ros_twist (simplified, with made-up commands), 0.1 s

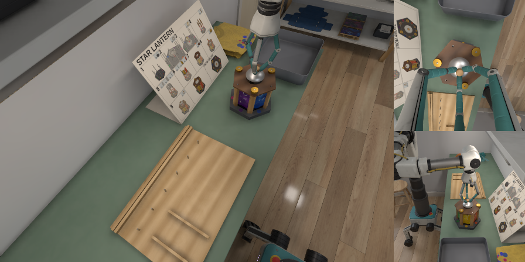R 458 -506 183, 0 0 -100, -91 41 0, 14, tips 0 -13 198, 12 7 199, -11 7 199. Base. Camera 312 67 706, 33 -41 -85, -86 -51 -8

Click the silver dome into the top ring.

twist: {linear: {x: -0.006, y: 0.010, z: -0.033}, angular: {x: 0.00, y: 0.00, z: 0.00}}
gripper: {position: 0.000}
thumb: {thumb_x: 0.000, thumb_y: 0.000, thumb_z: 0.000}
index: {index_x: 0.000, index_y: 0.000, index_z: 0.000}
middle: {middle_x: 0.000, middle_y: 0.000, middle_z: 0.000}
cmd_vel: {linear: {x: 0.000, y: 0.000}, angular: {z: 0.00}}
